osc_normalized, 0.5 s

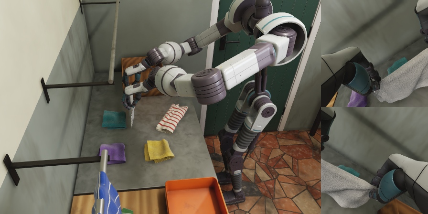R 724 -121 971, 24 0 -97, 97 1 24, 1, tips 21 43 154, 29 65 155, 6 65 155. L 723 82 974, 22 1 -97, -97 1 -22, 0, tips 22 -46 154, 33 -63 155, 6 -62 153. Base. Camera 666 1351 1913, -7 -79 -60, -100 10 -1

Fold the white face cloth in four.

[0.002, -0.005, -0.007, -0.085, -0.020, -0.015, 1.00, 0.000, 0.000, 0.000, 0.000, 0.000, 0.000, 0.000, 0.000, 0.000, 0.001, 0.000, -0.013, -0.058, -0.008, -0.014, 1.00, 0.000, 0.000, 0.000, 0.000, 0.000, 0.000, 0.000, 0.000, 0.000, 0.000, 0.000, 0.000]
